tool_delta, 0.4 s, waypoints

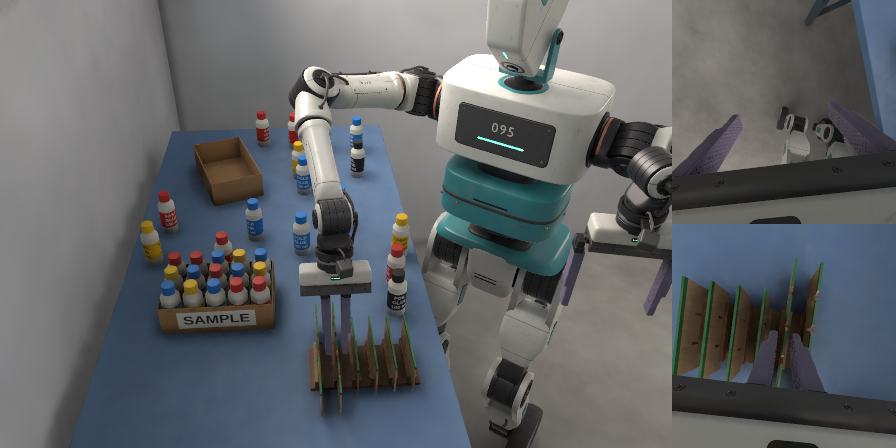R 2 853 760, 2 95 -31, -100 0 -7, 20. L 467 706 730, 0 100 0, -99 0 17, 128. Base. Camera 919, 0 60 80, 100 0 0

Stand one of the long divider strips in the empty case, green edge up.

R500500500499500500480 L500500500 B500500500
